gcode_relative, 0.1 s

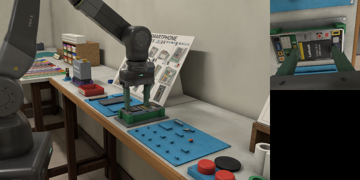R 469 61 46, 0 0 -100, -92 -39 0, 64. Camera 340 -779 333, 14 95 -27, 99 -14 0

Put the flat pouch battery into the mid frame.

G91 G1 X0.1 Y0.0 Z1.0
